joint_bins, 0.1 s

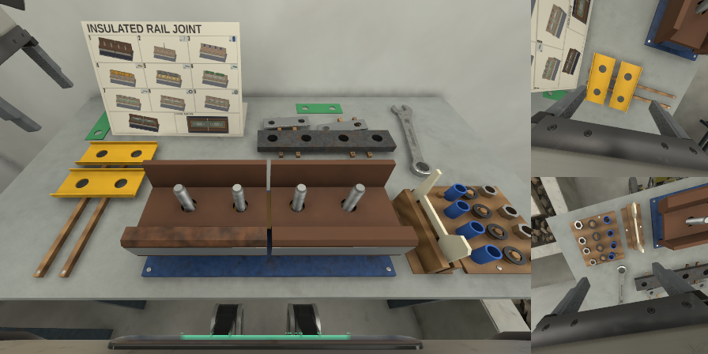R joints -8 109 28 103 -66 104 -158, 347 -413 303, 0 0 -100, 0 100 0, 110. L joints 137 67 -130 93 -69 88 -66, 440 388 238, 8 -11 -99, -100 -7 -7, 110. Torso joints 379. Base. Head 0 53. Camera 114 0 444, 61 0 -80, 0 -100 0

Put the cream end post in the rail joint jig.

128 128 128 128 128 128 128 255 129 130 127 128 123 134 123 255 128 128 128 128 128 128
